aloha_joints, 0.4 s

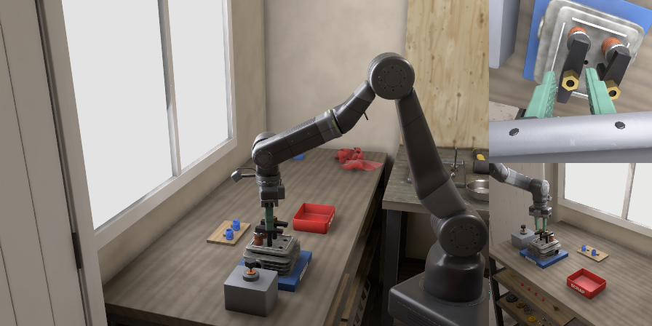R joints -48 33 83 0 64 -9, 439 323 163, 0 0 -100, 84 -54 0, 32. Torso joints 438. Base. Camera -633 1105 785, 79 -52 -31, -56 -83 -4
[-0.836, 0.567, 1.448, 0.000, 1.125, -0.160, 0.29, 0.438, 0.000, 0.000, 0.000]

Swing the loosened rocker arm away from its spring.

[-0.837, 0.579, 1.459, 0.000, 1.106, 0.219, 0.29, 0.438, 0.000, 0.000, 0.000]
